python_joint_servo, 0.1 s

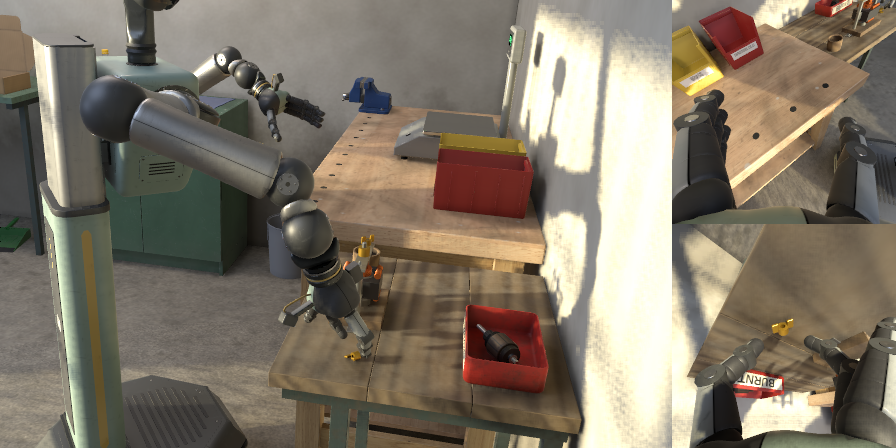R joints 64 134 -87 101 -47 27 -26, 190 -711 41, 42 2 -91, -7 100 -1, 47, tips 0 -33 145, 23 101 131, 0 31 146, -23 103 129. L joints 50 55 -26 128 -65 8 158, 494 77 205, 29 -83 -48, -95 -19 -25, 126, tips 0 76 145, 23 -74 147, 0 -74 147, -23 -74 147. Torso joints 614. Camera -352 -1507 621, 49 79 -36, 86 -51 5
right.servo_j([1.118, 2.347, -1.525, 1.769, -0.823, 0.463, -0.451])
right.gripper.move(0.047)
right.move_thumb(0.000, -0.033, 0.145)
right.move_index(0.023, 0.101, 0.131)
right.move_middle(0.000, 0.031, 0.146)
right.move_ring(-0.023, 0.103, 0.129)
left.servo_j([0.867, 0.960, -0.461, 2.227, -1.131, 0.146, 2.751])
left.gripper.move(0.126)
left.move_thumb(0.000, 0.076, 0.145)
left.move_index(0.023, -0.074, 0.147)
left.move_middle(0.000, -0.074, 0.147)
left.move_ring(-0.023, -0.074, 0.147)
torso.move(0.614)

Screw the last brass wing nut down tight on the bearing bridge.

right.servo_j([1.134, 2.335, -1.559, 1.769, -0.802, 0.441, -0.446])
right.gripper.move(0.038)
right.move_thumb(0.000, -0.029, 0.145)
right.move_index(0.023, 0.103, 0.129)
right.move_middle(0.000, 0.027, 0.146)
